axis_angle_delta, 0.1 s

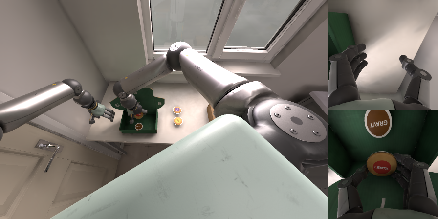R 543 -74 85, 21 -13 -97, 53 85 0, 56, tips 0 -41 145, 23 30 147, 0 33 147, -23 20 146. L 624 136 94, 5 -4 -100, 54 84 -1, 79, tips 0 49 145, 23 -48 146, 0 -47 147, -23 -47 147. Base. Head -30 58. Camera 117 -34 758, 46 -27 -85, -50 -86 0

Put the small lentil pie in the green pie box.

right position: 0.1 0.0 -3.0; rotation: 0.87 -0.49 0.09 0.3; gripper: 4.1; thumb: 0.0 0.5 0.0; index: 0.0 -0.4 -0.1; middle: 0.0 -0.3 0.0; ring: 0.0 -0.1 0.0
left position: 0.0 0.0 0.0; gripper: 7.9; thumb: 0.0 0.0 0.0; index: 0.0 0.0 0.0; middle: 0.0 0.0 0.0; ring: 0.0 0.0 0.0
base: 0.0 0.0 0.0
